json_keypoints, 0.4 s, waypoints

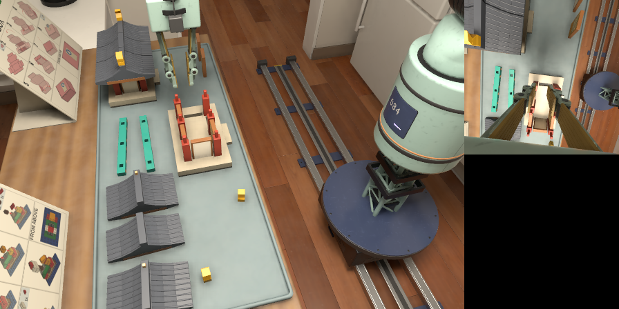R 773 -155 169, 1 0 -100, -100 1 -1, 32. Camera 820 652 771, -15 -63 -76, -97 23 0
{"arm": {"points": [771.9, -155.7, 289.1, 798.7, -155.6, 169.2, 746.6, -154.8, 168.9]}}

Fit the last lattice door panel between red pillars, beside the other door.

{"arm": {"points": [713.4, -293.2, 267.6, 741.2, -294.4, 147.7, 686.4, -291.4, 147.5]}}
